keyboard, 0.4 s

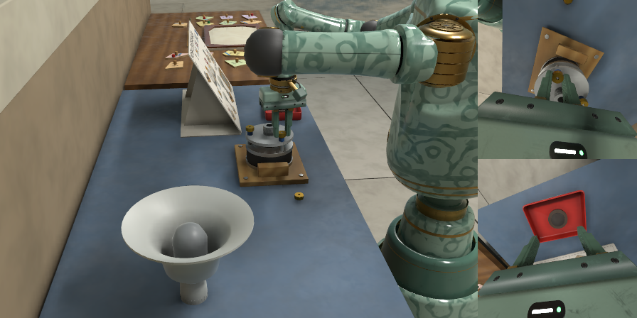R 139 563 1614, 0 100 0, -1 0 -100, 75. L 104 564 1193, 1 100 1, -98 1 -20, 20. Base. Camera 688, -1 47 88, 100 1 0

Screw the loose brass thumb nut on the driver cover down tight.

L> e51 x20
